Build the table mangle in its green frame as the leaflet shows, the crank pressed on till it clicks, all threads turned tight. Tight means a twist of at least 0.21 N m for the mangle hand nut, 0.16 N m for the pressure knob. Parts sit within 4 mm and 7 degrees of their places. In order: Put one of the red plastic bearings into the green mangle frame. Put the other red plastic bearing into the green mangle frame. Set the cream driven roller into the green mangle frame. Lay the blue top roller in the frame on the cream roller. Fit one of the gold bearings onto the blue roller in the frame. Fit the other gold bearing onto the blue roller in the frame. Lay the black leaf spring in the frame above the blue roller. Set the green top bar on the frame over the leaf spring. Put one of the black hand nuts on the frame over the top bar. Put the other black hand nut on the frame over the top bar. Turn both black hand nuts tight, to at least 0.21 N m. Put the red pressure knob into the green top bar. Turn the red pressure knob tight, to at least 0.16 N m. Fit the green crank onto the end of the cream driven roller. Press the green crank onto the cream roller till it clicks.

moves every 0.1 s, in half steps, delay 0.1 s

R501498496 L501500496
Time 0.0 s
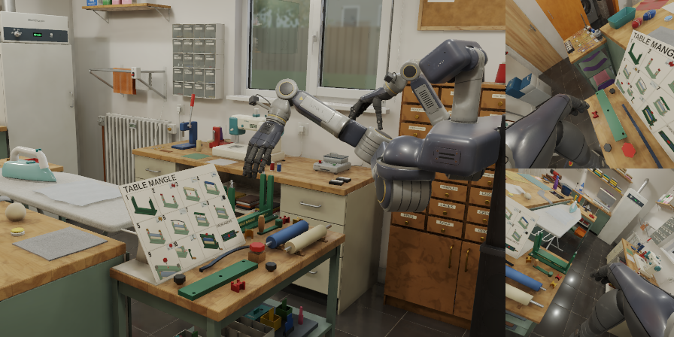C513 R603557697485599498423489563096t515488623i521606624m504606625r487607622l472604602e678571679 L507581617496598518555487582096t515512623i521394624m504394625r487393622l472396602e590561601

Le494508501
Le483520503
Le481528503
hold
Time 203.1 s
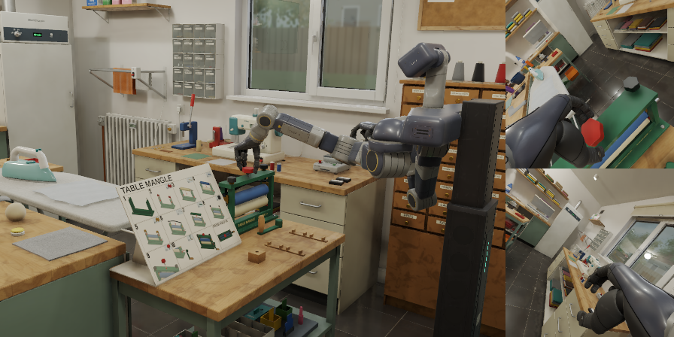C513 R618590791468581549455442568040t515519624i524574625m506574625r490541566l478539559e674634733 L501605715501600500573499431052t516487625i524420625m506420625r490460563l478460557e586579681

L500500498498398502500r500500502e522518501
L500500498498400500500
L500498498500410500500l501501501
L497498495500444502500
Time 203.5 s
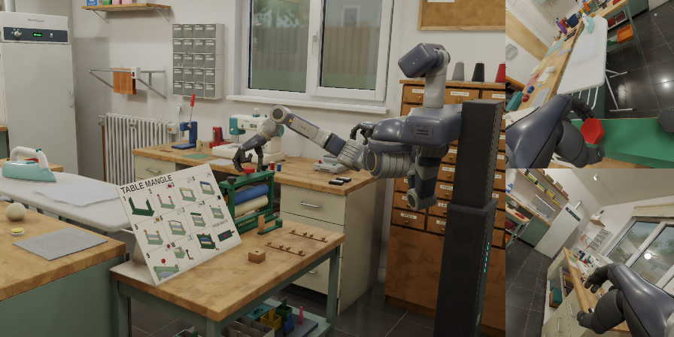C513 R618590791468581549455442568040t515519624i524574625m506574625r490541566l478539559e674634733 L501605715501600500600499499052t516487625i524420625m506420625r490460565l478460559e592583681

hold
L501498496
hold
L502498498500500500500
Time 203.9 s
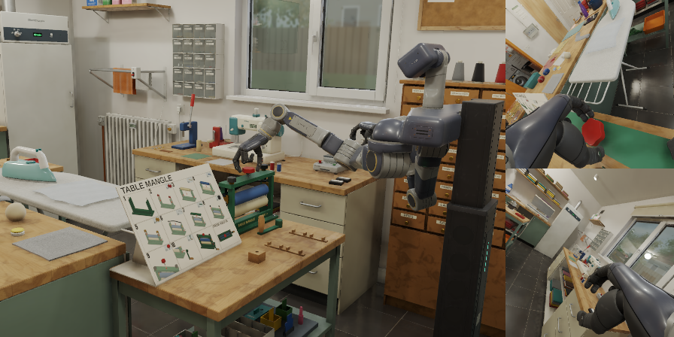C513 R618590791468581549455442568040t515519624i524574625m506574625r490541566l478539559e674634733 L501605715500600500599500515052t516487625i524420625m506420625r490460566l479461559e589583681

Lt499499500i500501500m500501500
Lt499491500i500509500m500510500
Lt500497500i500501500m500502500
Lt501490499i499505500m500505499r500499499l500500499
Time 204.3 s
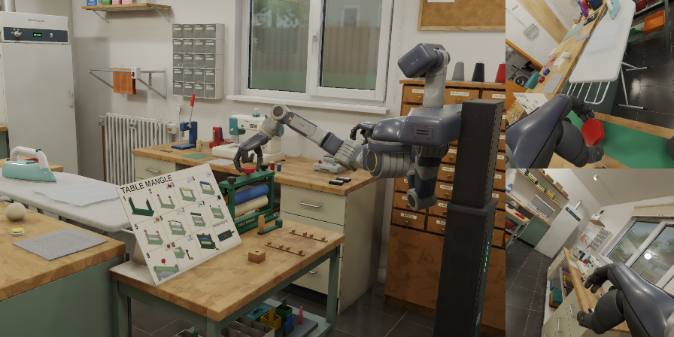C513 R618590791468581549455442568040t515519624i524574625m506574625r490541566l478539559e674634733 L501605715500600500599500515044t515483625i524425625m506424626r490460566l479461559e589583681

Lt500496500i500499500m500500499r500500501l500500501
Lt499500500
Lt500494499i500504499m500504499r499500500l500500499
Lt501486497i499508499m500509498r500500497l500500497
Lt502479495i499511498m500511497l501500497
L501500496502526500500r500500497l501499497
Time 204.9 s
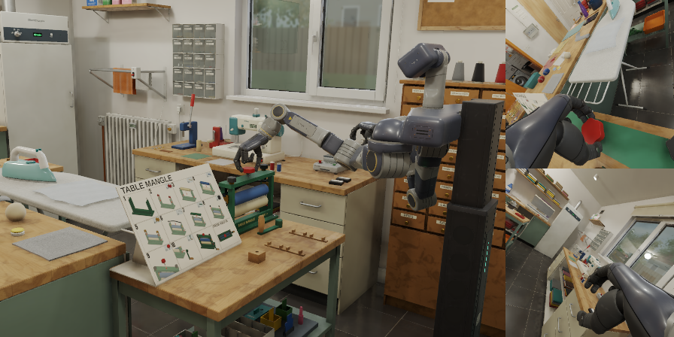C513 R618590791468581549455442568040t515519624i524574625m506574625r490541566l478539559e674634733 L501605715500600500599500515039t515480624i524426625m506425625r490460564l479461558e589583681

L501500496502566498500t502479495i499511498m500511497r500500497
L501500496500592500500r500500497l500500498
L500500498500600500500r500500497l500500498
L500500498500604500500r500500497l500500498
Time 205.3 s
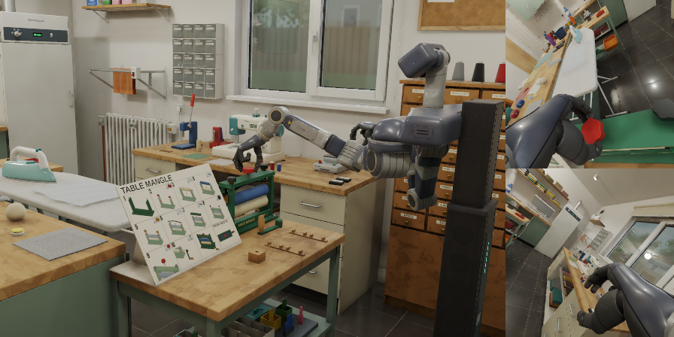C513 R618590791468581549455442568040t515519624i524574625m506574625r490541566l478539559e674634733 L501605715501600500594499465038t515479624i524426625m506426625r490460561l479460555e592584681

L500500498502608500500
L500498498502610502500r500499498l500499498e433466488
L500498498502610502500
L500498498502608500500
